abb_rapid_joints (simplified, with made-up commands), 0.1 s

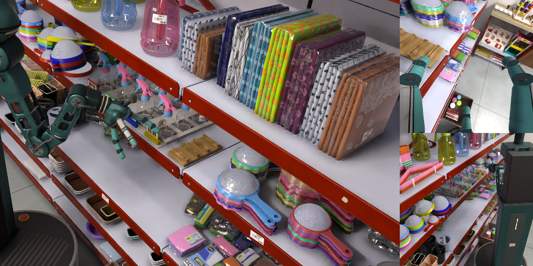R joints -3 12 142 17 -84 117, 539 8 447, 76 -28 -59, -48 -85 -21, 148, tips 0 -84 152, 73 42 153, -73 42 153. Torso joints 588. Base. Camera 940 -1126 1315, -14 82 -56, 96 25 12
MoveAbsJ [-3.0,12.0,142.1,16.6,-83.7,117.2], v10, fine, tool0;
g_MoveTo 147.8;
Set_thumb [0.0,-84.5,152.5];
Set_index [72.5,41.9,152.6];
Set_middle [-73.1,42.2,152.7];
Set_torso [587.6];
Set_base [0.0,0.0,0.0];

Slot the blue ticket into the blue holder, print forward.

Stop;
